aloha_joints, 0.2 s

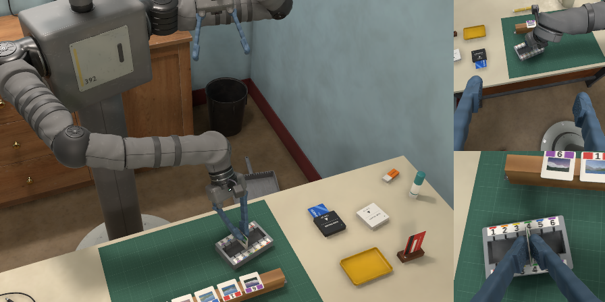R joints 86 3 -100 72 -144 84 54, 674 66 65, 50 -1 -87, -1 -100 0, 1. L joints 83 65 -24 143 -122 126 -3, 365 228 405, 61 -30 -73, -55 -83 -12, 124. Camera 1311 -479 1170, -57 44 -69, 60 80 1
[1.444, 1.129, -0.419, 2.500, -2.129, 2.197, -0.055, 1.00, 1.505, 0.047, -1.747, 1.252, -2.518, 1.462, 0.934, 0.00]

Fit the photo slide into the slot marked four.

[1.444, 1.129, -0.419, 2.500, -2.129, 2.197, -0.055, 1.00, 1.488, 0.044, -1.752, 1.244, -2.528, 1.448, 0.944, 0.00]
